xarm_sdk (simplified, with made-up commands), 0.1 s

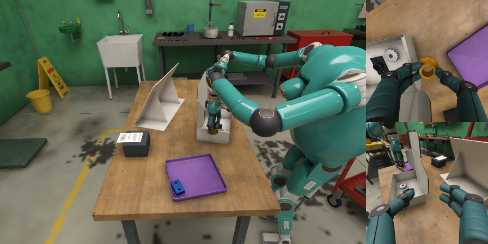R 550 -244 1012, 29 89 -36, 95 -31 0, 50, tips 0 -34 145, 12 33 146, -12 33 147. L 489 165 924, -1 0 -100, 24 97 0, 25, tips 0 24 145, 12 -18 146, -12 -18 146. Base. Camera 415 1014 1495, 21 -81 -54, -97 -24 -2
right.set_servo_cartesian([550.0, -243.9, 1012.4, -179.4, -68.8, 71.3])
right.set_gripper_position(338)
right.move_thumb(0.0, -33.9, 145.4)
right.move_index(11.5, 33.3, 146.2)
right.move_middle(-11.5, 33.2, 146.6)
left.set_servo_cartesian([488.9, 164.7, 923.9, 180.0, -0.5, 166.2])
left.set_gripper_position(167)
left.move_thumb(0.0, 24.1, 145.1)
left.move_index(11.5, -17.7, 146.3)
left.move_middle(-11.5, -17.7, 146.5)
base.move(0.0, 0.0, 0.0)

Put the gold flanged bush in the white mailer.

right.set_servo_cartesian([549.9, -244.0, 1012.3, -179.3, -68.9, 71.3])
right.move_thumb(0.0, -34.2, 145.4)
right.move_index(11.5, 33.7, 146.1)
right.move_middle(-11.5, 32.9, 146.6)
left.set_servo_cartesian([501.0, 114.8, 922.9, 180.0, -0.5, 163.2])
left.set_gripper_position(69)
left.move_thumb(0.0, 11.4, 141.2)
left.move_index(11.5, -8.9, 143.2)
left.move_middle(-11.5, -7.7, 143.3)
base.move(-0.1, -0.1, 0.0)
